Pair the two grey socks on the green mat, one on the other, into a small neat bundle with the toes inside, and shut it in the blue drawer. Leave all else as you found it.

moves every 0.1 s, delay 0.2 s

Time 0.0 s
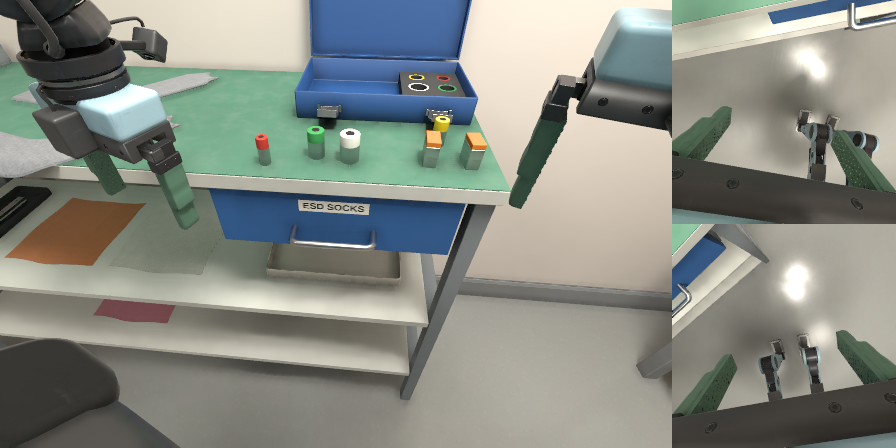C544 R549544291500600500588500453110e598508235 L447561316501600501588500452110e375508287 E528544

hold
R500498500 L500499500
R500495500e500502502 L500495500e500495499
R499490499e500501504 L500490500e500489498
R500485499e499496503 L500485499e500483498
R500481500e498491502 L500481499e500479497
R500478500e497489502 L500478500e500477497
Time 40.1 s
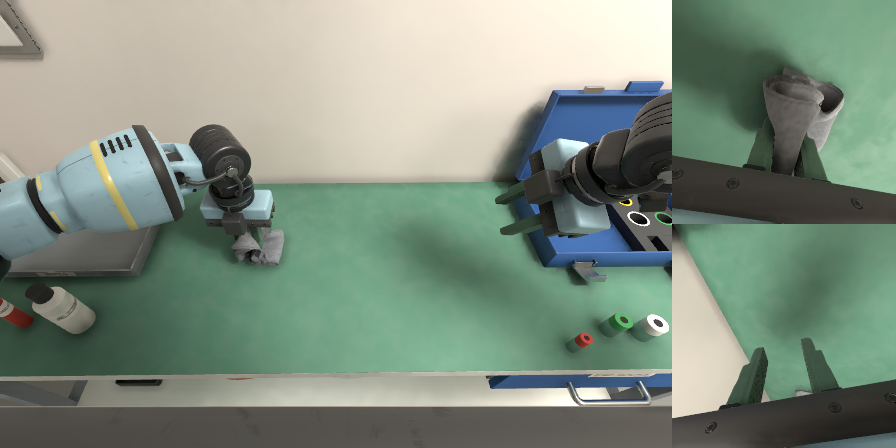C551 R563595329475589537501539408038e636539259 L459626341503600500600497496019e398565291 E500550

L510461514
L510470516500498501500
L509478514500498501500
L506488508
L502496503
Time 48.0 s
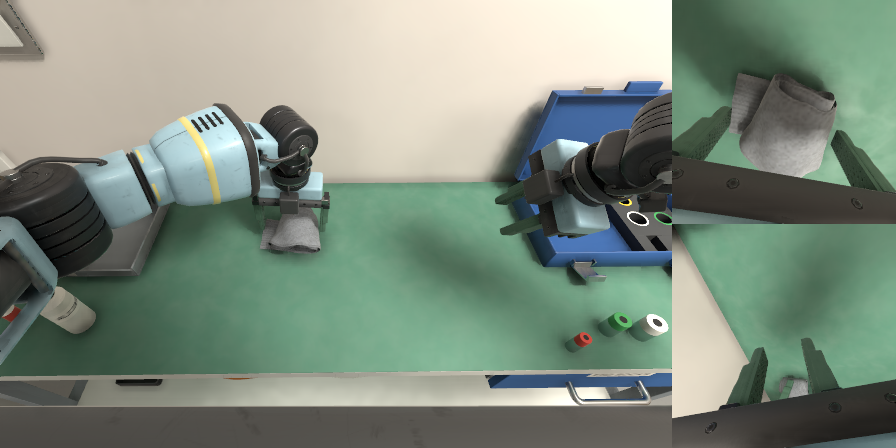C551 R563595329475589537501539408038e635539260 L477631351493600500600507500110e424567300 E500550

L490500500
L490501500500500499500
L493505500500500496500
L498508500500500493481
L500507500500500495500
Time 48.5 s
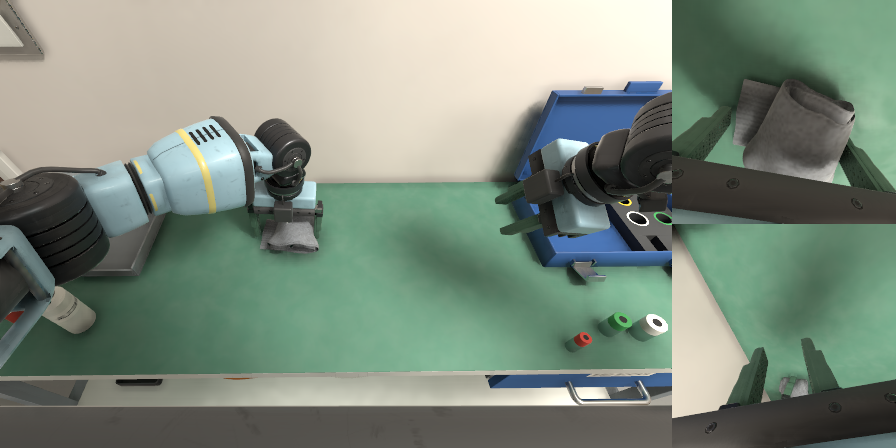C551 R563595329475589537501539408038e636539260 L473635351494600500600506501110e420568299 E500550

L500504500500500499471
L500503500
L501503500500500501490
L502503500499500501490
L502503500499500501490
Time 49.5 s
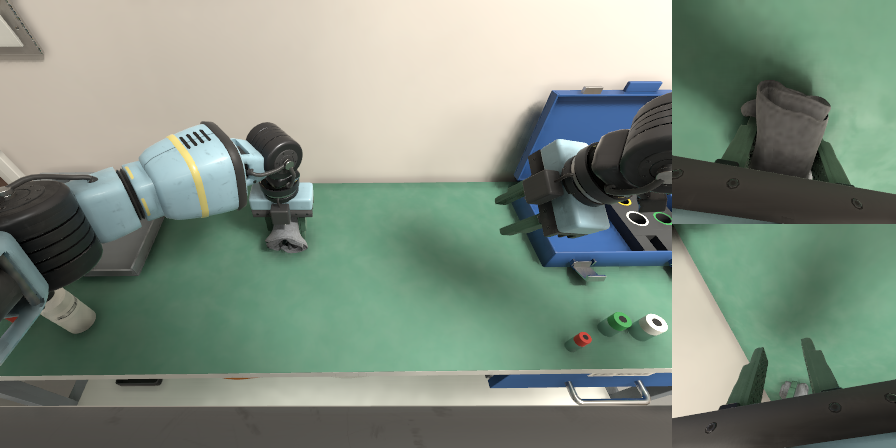C551 R563595329475589537501539408038e636539260 L475636351501600500600499500044e420569298 E500550

L500503500499499500490
L499503500499500501490
L500503500500500501490
L500503500500500500490
hold
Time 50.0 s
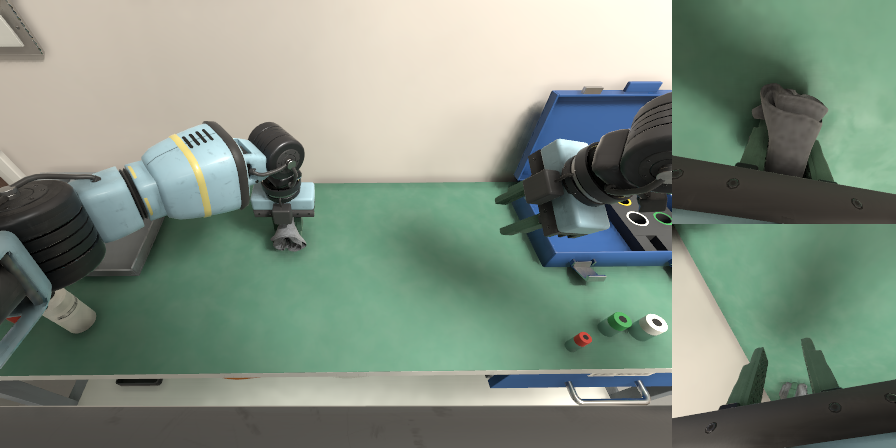C551 R563595329475589537501539408038e636539260 L476636351500600500600500500023e420569299 E500550

hold
hold
L499490500500500501493
L499475500500500501504
L500462500
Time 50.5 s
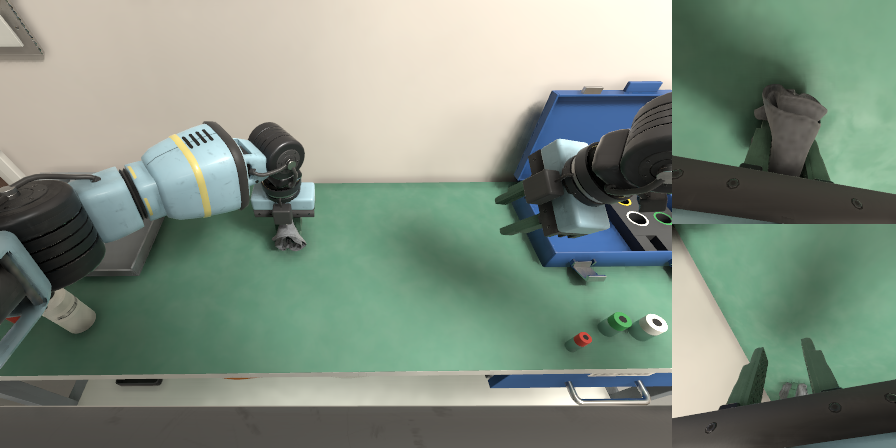C551 R563595329475589537501539408038e636539260 L475635351500600500600500500021e420569299 E500550

L500457499
L498457497
L496460496
L495466494
L495474494
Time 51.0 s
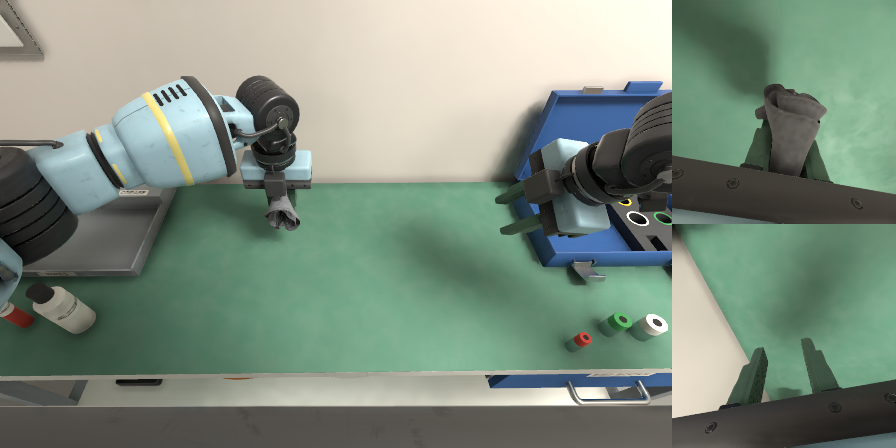C551 R563595329475589537501539408038e636539260 L474613350500600500600500500022e415558300 E500550

L497486496
hold
L500500500
hold
hold
hold
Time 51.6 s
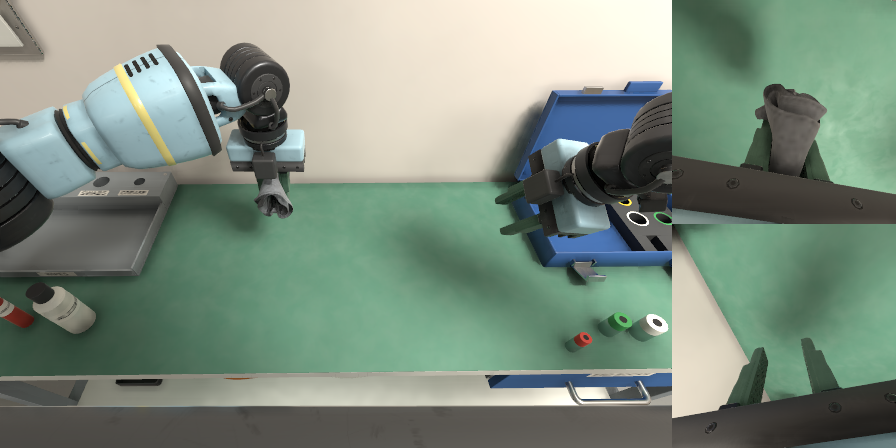C551 R563595329475589537501539408038e636539260 L473606348500600500600500500022e413555300 E500550

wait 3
B499498499
B497497498
B496496498
B495495498
B495494498
B494493497
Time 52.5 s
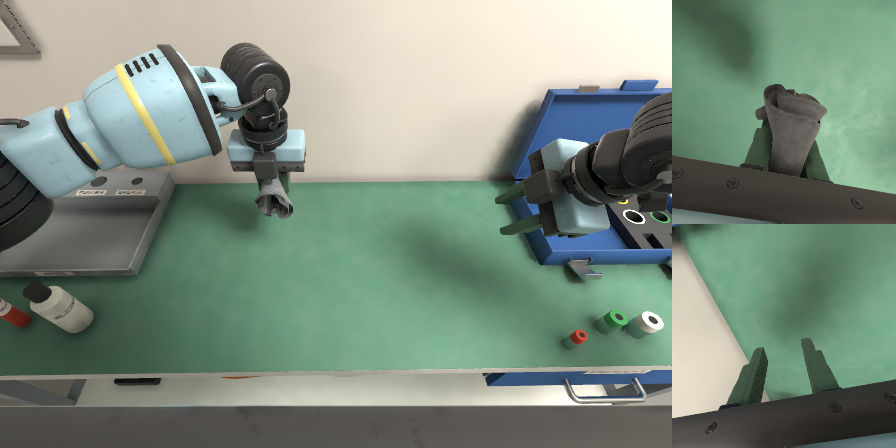C551 R563595329475589537501539408038e636539260 L473606348500600500600500500022e413555300 E500550

B493493497
B493493497
B493492496
B493492496
B494493497
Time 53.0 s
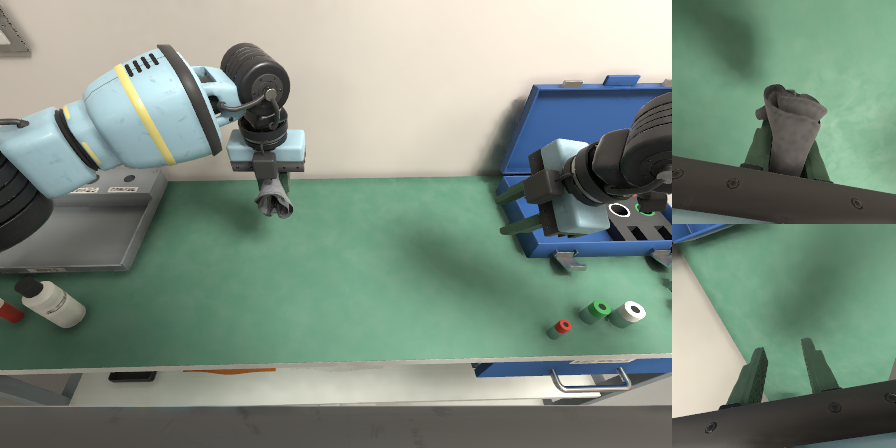C551 R563595329475589537501539408038e636539259 L473606348500600500600500500022e414555300 E500550

B494494497
B495494497
B495494498
B496495498
B497497498
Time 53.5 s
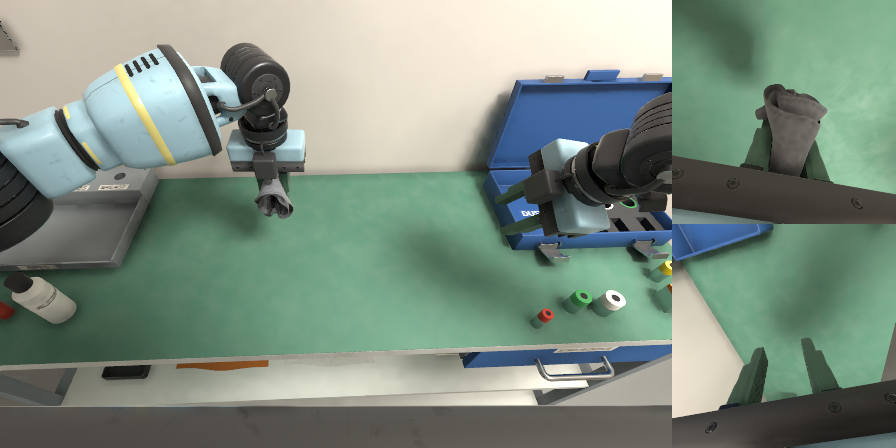C551 R563595329475589537501539408038e636539259 L473606348500600500600500500022e413555300 E500550

B498498499
hold
hold
B499499499
B497497498
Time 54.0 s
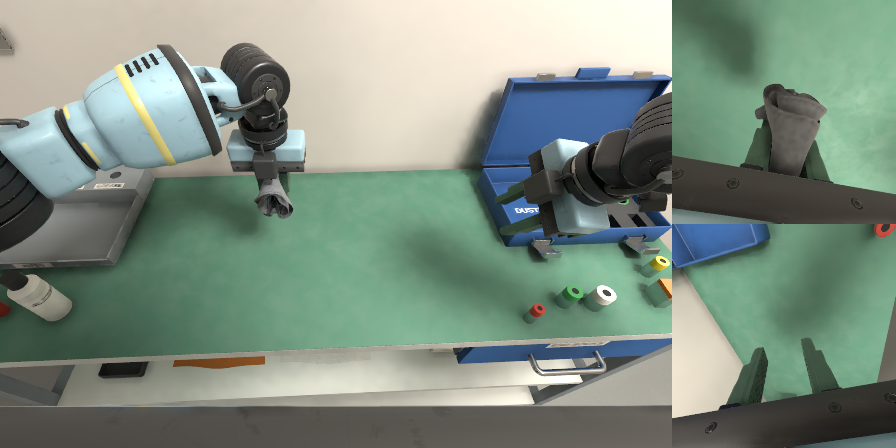C551 R563595329475589537501539408038e636539260 L473606348500600500600500500022e413555300 E500550

B496496498
B496495498
B495494498
B494493497
B494493497
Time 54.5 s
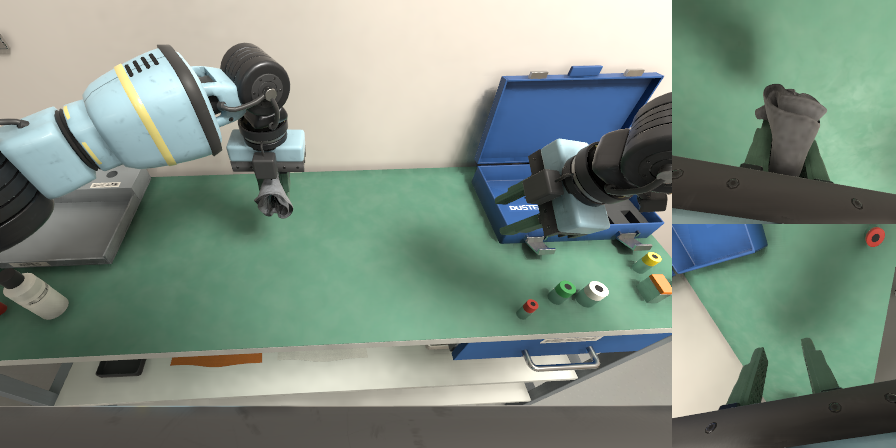C551 R563595329475589537501539408038e636539260 L473606348500600500600500500022e413555300 E500550

B493493497
B493493497
B493492496
B494492496
B494493497
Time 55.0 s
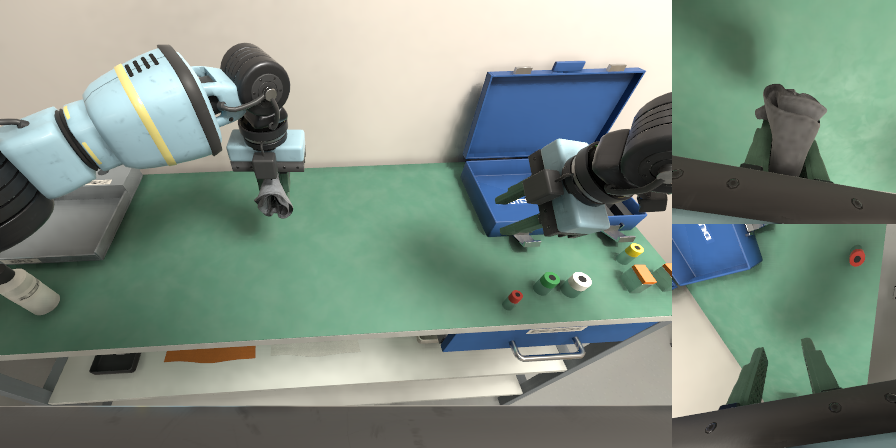C551 R563595329475589537501539408038e636539260 L473606348500600500600500500022e413555300 E500550

B494494498
B495495498
B496496498
B497497498
B498498499
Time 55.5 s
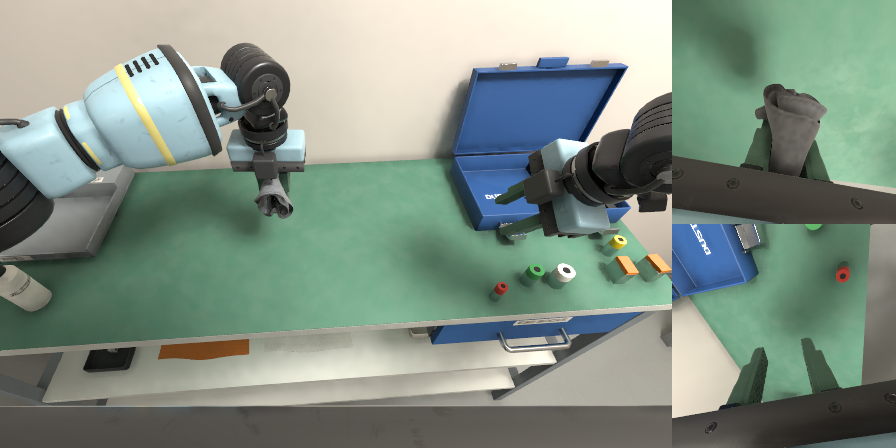C551 R563595329475589537501539408038e636539260 L473606348500600500600500500022e413555300 E500550

hold
B500499500
B499498499
B497497498
B496496498
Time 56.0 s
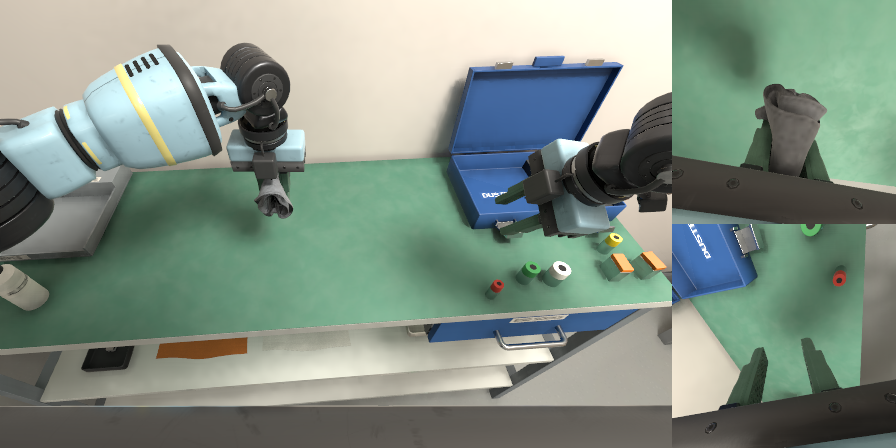C551 R563595329475589537501539408038e636539260 L473606348500600500600500500022e413555299 E500550

B496495498
B495494498
B494494497
B494493497
B493493497
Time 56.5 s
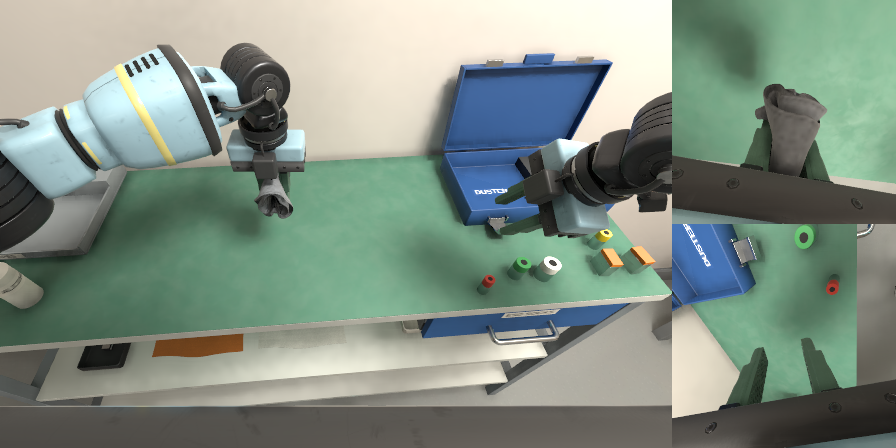C551 R563595329475589537501539408038e636539259 L473606348500600500600500500022e413555299 E500550

B493493497
B493492496
B493492496
B494493497
B495494497
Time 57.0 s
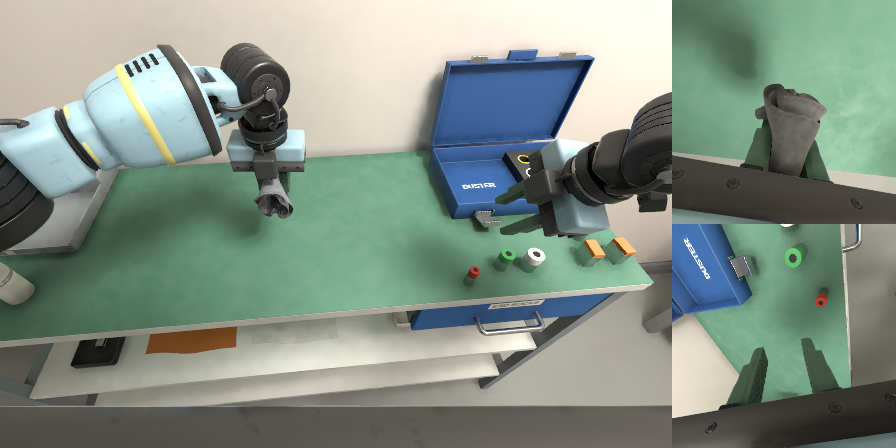C551 R563595329475589537501539408038e636539260 L473606348500600500600500500022e413555300 E500550

B495495497
B495495498
B496496499
B498497499
hold
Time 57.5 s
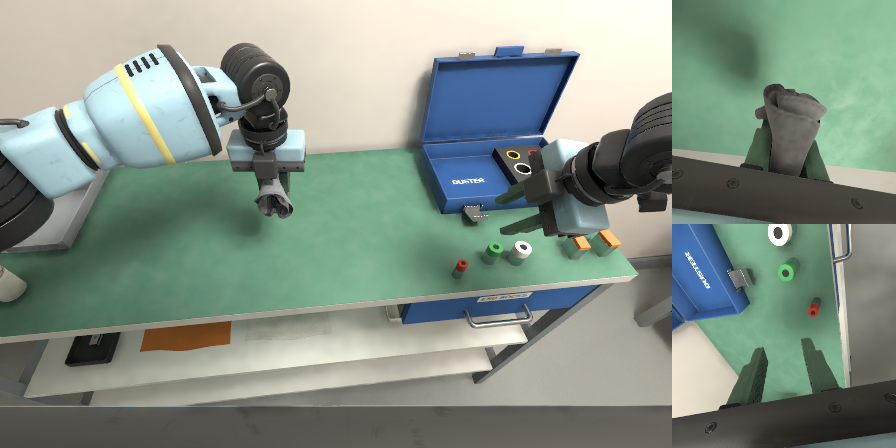C551 R563595329475589537501539408038e636539260 L473606348500600500600500500022e413555300 E500550

B500499500
B499499500
B498498499
B496497498
B495495498
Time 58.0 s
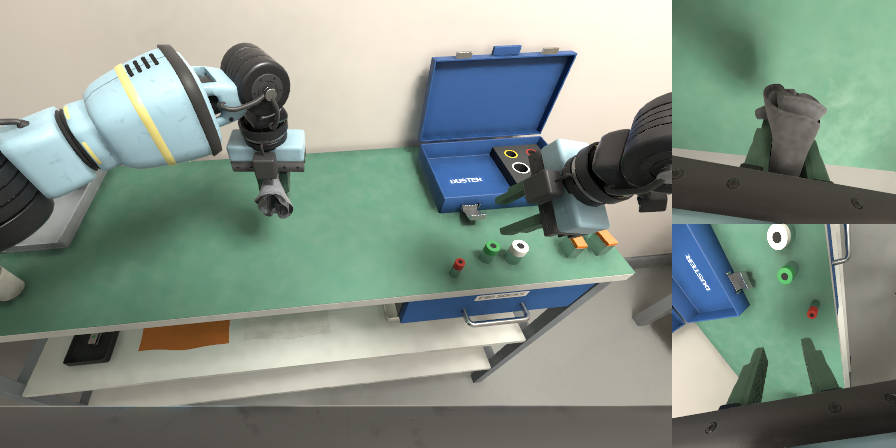C551 R563595329475589537501539408038e636539260 L473606348500600500600500500022e413555300 E500550

B495494497
B495494497
B494493497
B493493497
B493493497
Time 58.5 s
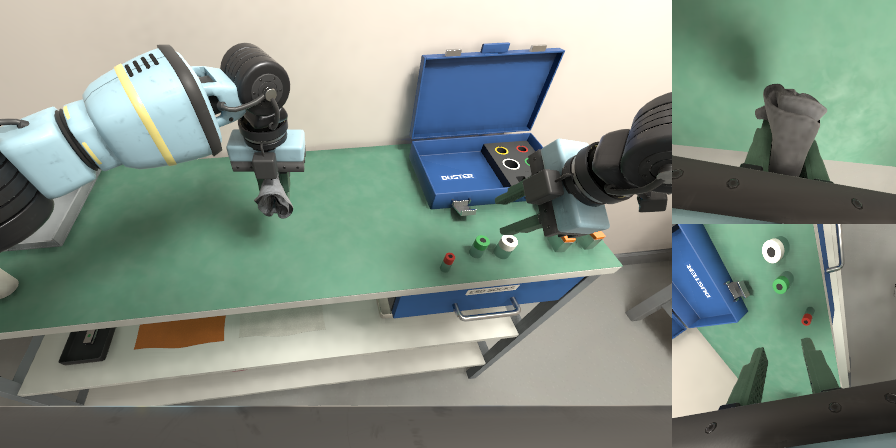C551 R563595329475589537501539408038e636539260 L473606348500600500600500500022e413555300 E500550

B493493496
B494492496
B494493497
B494494498
B495494498
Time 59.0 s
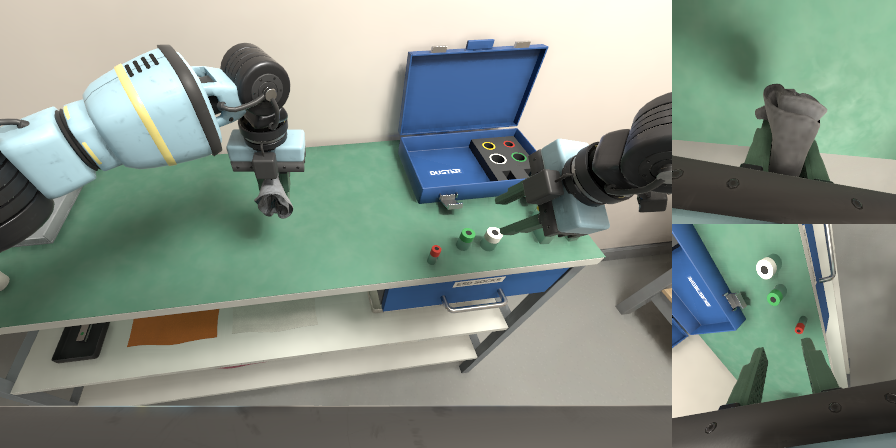C551 R563595329475589537501539408038e636539260 L473606348500600500600500500022e413555300 E500550

B496495498
B497496498
B498498498
hold
B499499500
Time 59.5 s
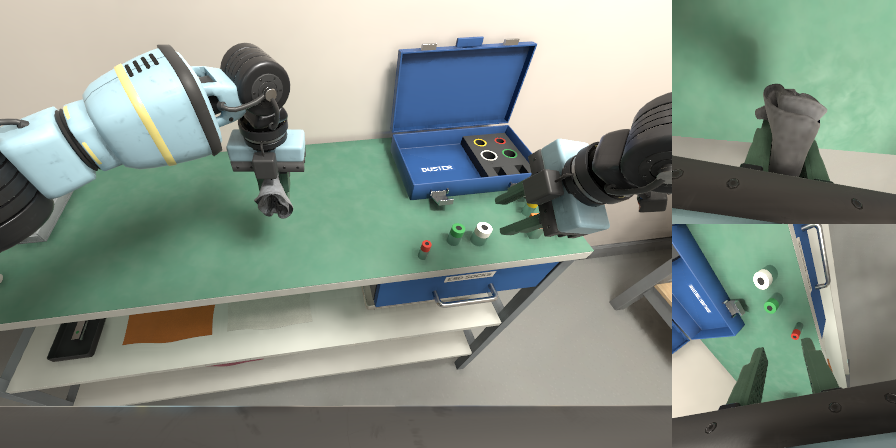C551 R563595329475589537501539408038e635539260 L473606348500600500600500500022e413555300 E500550

B498498500
B498498499
B497497498
B496495498
B495494498
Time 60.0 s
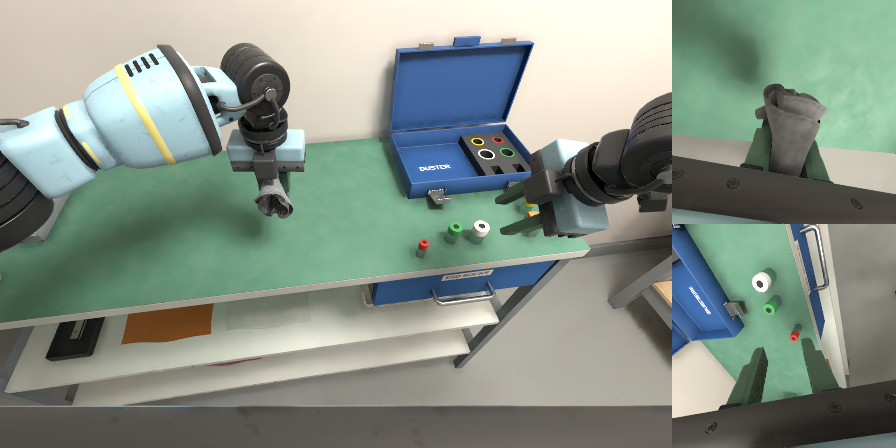C551 R563595329475589537501539408038e636539260 L473606348500600500600500500022e413555300 E500550

B494493497
B493493497
B493493497
B493493496
B493492496
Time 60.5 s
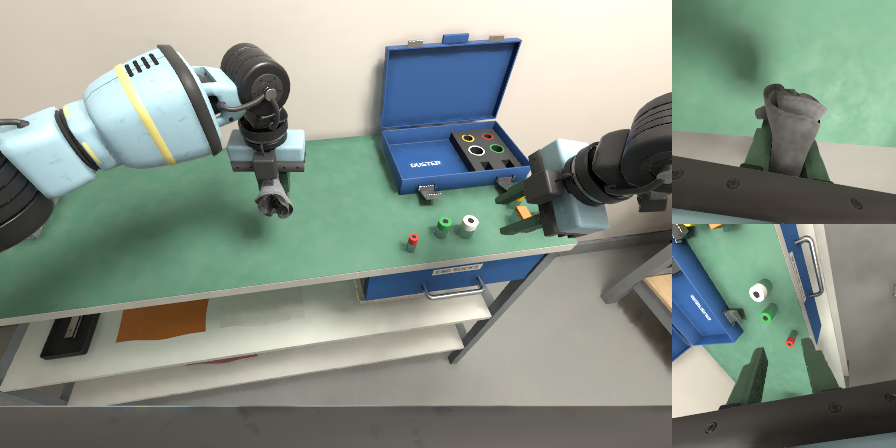C551 R563595329475589537501539408038e635539260 L473606348500600500600500500022e412555300 E500550

B494492497
B494493497
B494494497
B495495498
B496496498
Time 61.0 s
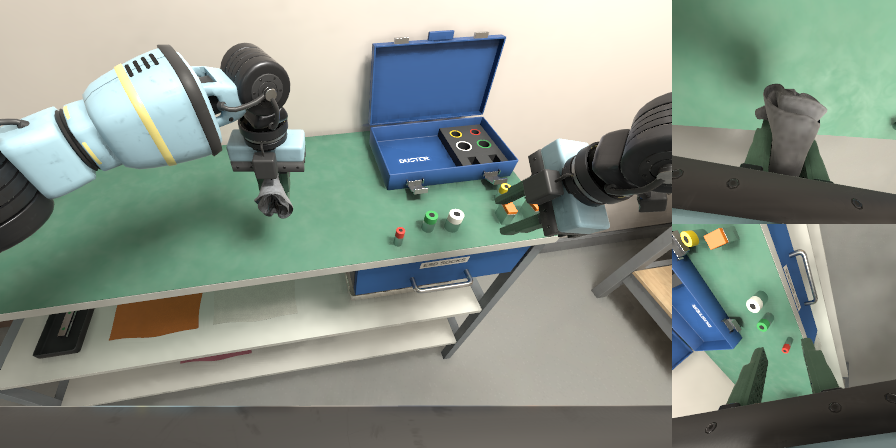C551 R563595329475589537501539408038e636539260 L473606348500600500600500501022e413555300 E500550

B497497498
hold
B499499500
hold
B499498499
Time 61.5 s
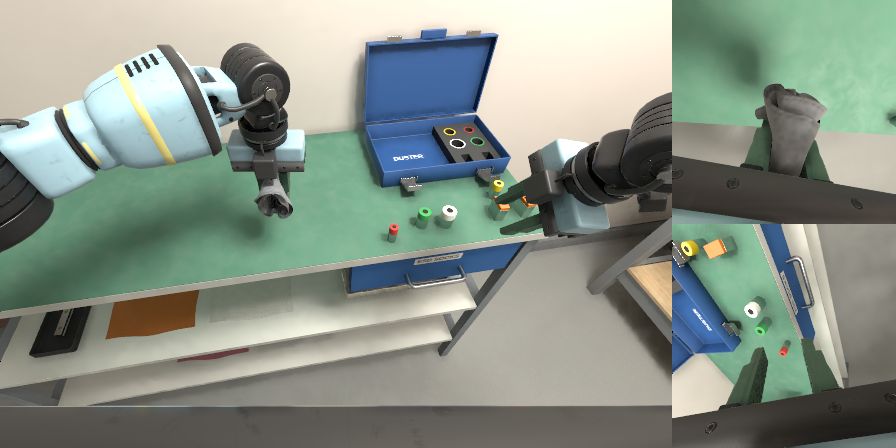C551 R563595329475589537501539408038e636539260 L473606348500600500600500501022e413555300 E500550

B498497498
B496496498
B495495498
B495494498
B494493497
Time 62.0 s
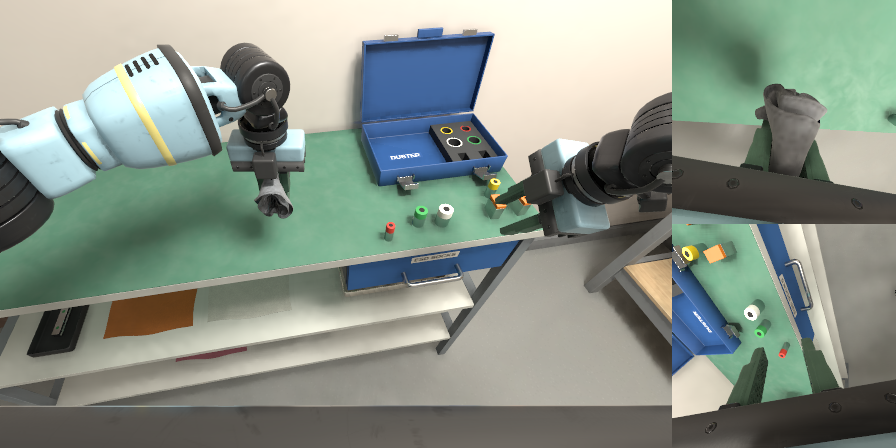C551 R563595329475589537501539408038e636539260 L473606348500600500600500501022e413555300 E500550

B493493497
B493492497
B493492497
B494493496
B494493496
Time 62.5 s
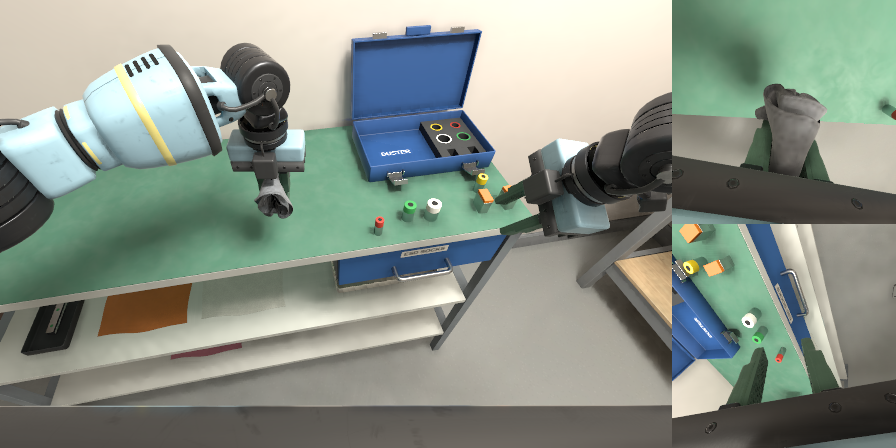C551 R563595329475589537501539408038e636539260 L473606348500600500600500501022e413555300 E500550

B494493497
B494494498
B495495498
B496496498
B497497498
